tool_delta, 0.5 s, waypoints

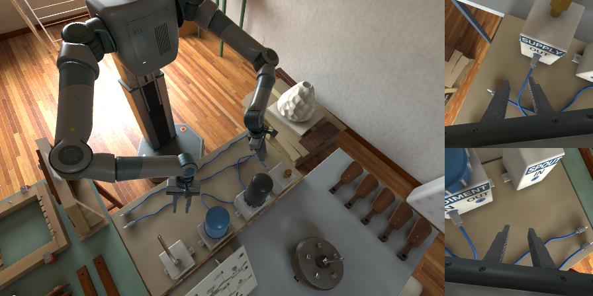R -122 934 248, -13 92 -37, -99 -16 -5, 40. L 266 932 528, 35 93 -14, -36 0 -93, 40. Base. Camera 1017, 5 85 52, 100 -6 0

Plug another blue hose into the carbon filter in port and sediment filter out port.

R504619531480502570500 L476473499529514441500 B500500500
